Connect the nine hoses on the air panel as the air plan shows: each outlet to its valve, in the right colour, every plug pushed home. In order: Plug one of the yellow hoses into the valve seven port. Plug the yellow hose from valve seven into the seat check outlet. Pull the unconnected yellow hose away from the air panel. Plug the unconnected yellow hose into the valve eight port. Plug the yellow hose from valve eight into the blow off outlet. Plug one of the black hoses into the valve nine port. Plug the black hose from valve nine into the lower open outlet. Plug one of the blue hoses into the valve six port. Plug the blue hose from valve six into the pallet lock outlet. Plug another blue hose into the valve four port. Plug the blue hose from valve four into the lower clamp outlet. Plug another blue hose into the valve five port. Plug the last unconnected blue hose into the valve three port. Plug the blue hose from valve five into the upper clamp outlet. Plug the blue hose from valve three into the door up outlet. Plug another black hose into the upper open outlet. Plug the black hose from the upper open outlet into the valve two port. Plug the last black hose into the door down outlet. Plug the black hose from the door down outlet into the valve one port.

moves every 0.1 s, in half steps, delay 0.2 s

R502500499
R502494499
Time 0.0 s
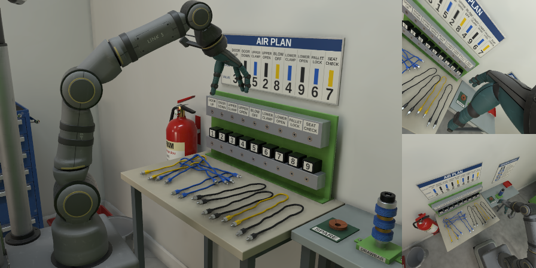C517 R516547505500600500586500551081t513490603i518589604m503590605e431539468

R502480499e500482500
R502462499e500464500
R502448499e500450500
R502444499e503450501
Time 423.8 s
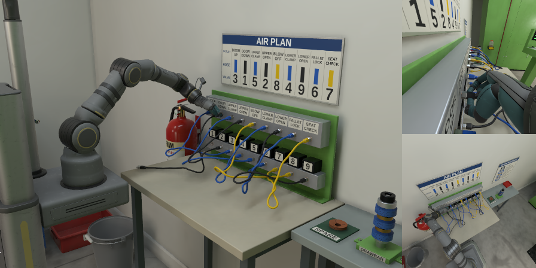C517 R516596634564573524536500407000t507532589i515549592m505539553e434546584

R500500500t503506497i501492496
R499500498t500499500i500501500m500500501
Rt500499500m500501500
R500500500t500498500i500501500
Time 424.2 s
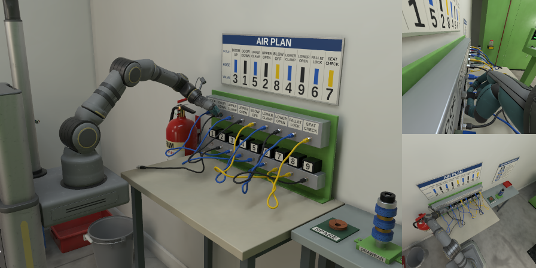C517 R516596634564573524535500406000t506531589i515549593m505538553e434545584

Rt500498499i500501499
R496492495t502494500i500504499m500499501
R490482491t504491502i499508499m500499503
R477466481t505493502i499507499m500498507
R467456473501496502500t505497501i499502499m500500505
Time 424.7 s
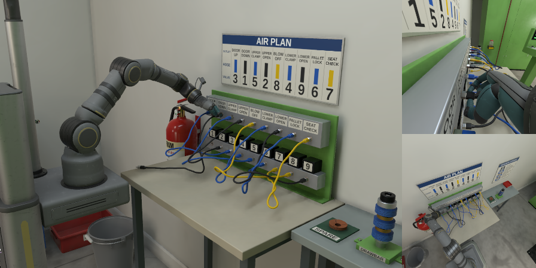C517 R516596634564573524536500407006t507528589i515553593m505539553e433544583

R460462471502480510500t504499500i500499500m500500505
R455476475505460522500m500499503
R450486480506444530500m500499503
R447490481505432537500t501500500
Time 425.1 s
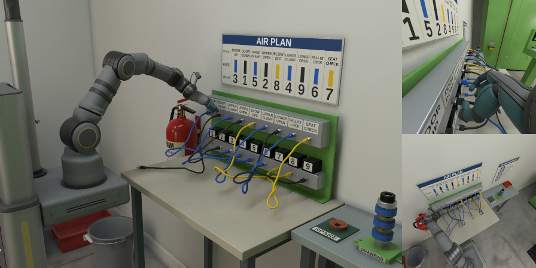C517 R511589631561574527539501408014t513521591i514558592m505538560e428538577

R442494481502428536500
R443500483499424535500
R443508487498422531500
R442516492497422529500
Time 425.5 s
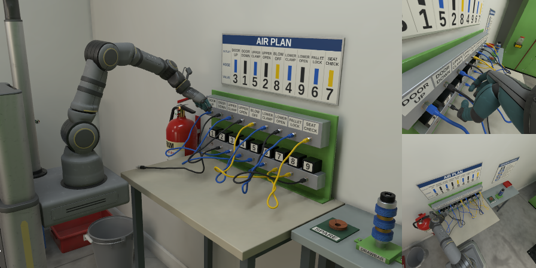C517 R500588628530583548570515430013t514521590i514558592m505537562e418529563

R443522494498422527500
R441526494497422525500
R441528494494420522500
R440532497491420521500
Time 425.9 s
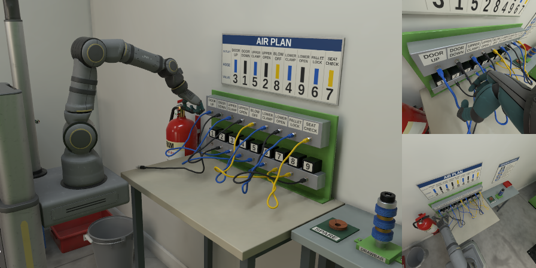C517 R488591626490585551591529469013t514521590i514558592m505537562e411526557

R440536497492420516500
R440540497492422512500
R441546494497424503500
R442552492504426498500
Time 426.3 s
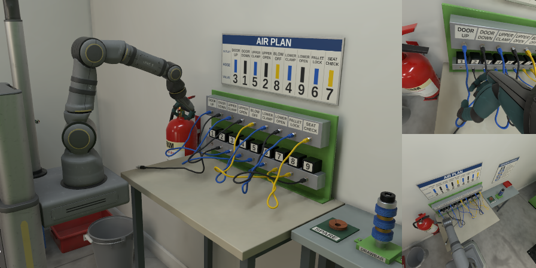C517 R475597625459584534591539513013t514521590i514558592m505537562e412526556

R444558491508428494500
R444560491512430493500
R444562491514430492500
R446564490518432492500
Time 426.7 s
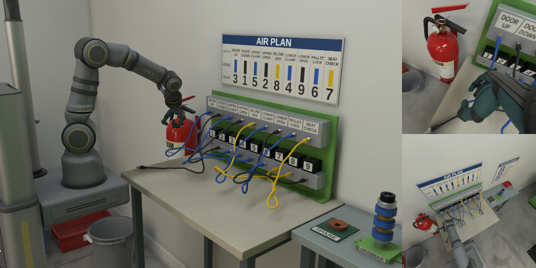C517 R464606623448585512575539553013t514521590i514558592m505537562e414527556

R448568489521434493500e541510494
R452574488526436494500e554516490
R455578486529438497500
R458580487532442498500
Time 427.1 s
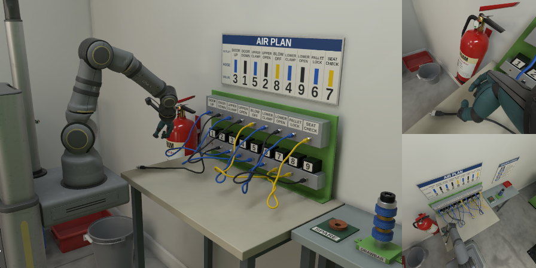C517 R454618621450587499547528583013t514521590i514558592m505537562e418527556

R466568491528454499500
R475552493522468500500
R488528496513482499500
hold
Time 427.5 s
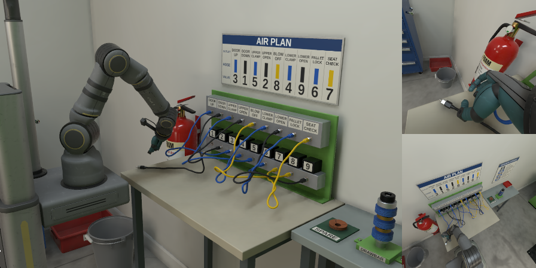C517 R446632619452588497515511598013t514521590i514558592m505537562e431533553

hold
hold
R485524495503502501500
R468546492504504500500
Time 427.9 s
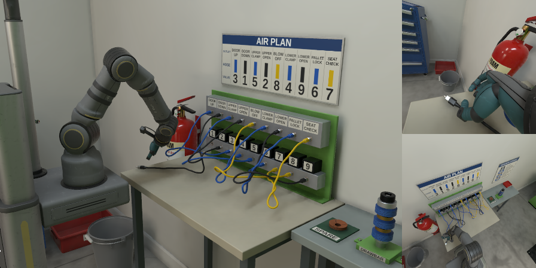C517 R445636618453588498507505600013t514521590i514558592m505537562e436535552

R463554494
R471544499
R486534502
R494524500
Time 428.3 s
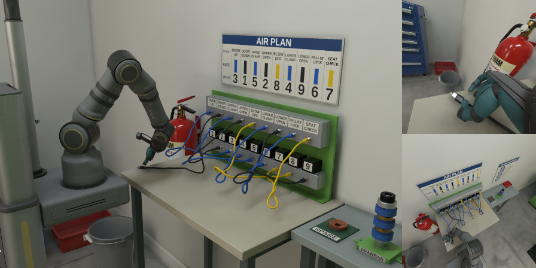C517 R440642618453588501508503600013t514521590i514558592m505537562e440538551

R500514500
hold
hold
hold
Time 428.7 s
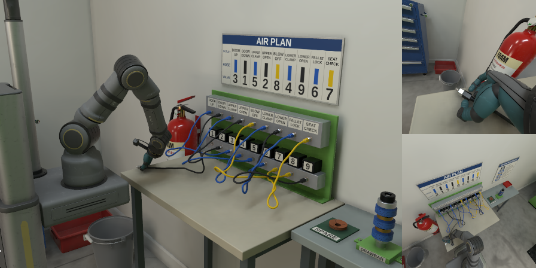C517 R438647618453588501508503600013t514521590i514558592m505537562e444541551

Rt501505500i501495500
hold
Rt500504500i500495500
Rt500502500i500495500
Ri501495500
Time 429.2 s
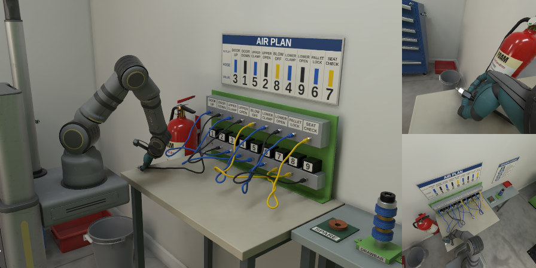C517 R438647618453588501508503600007t515525590i515553592m505537562e444542551

Rt500502500i501495500
Rt500502498i501496497
Rt501513493i502487491m500500498
Rt503521486i504481484m500500497
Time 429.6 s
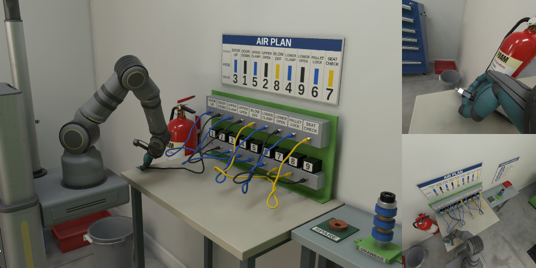C517 R438647618453588501508503600004t515526591i516549592m505537562e444542551

Rt503523485i504480484
Rt504524484i504478483m500500497
hold
Rt504523485i505478483m500500497
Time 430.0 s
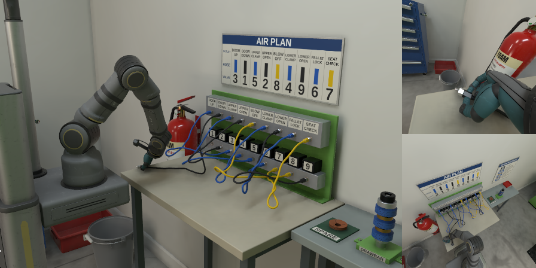C517 R438647618453588501508503600001t514528589i516547591m505537560e444542551

hold
hold
Rt505523484m500500498
hold
